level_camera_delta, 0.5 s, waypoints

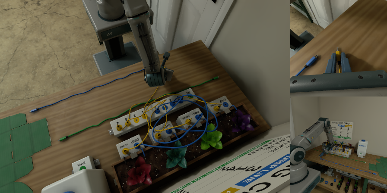R 100 698 477, 25 71 66, 94 0 -35, 12. Camera 714, 0 91 42, 100 0 0

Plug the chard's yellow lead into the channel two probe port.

R479348455443480500488
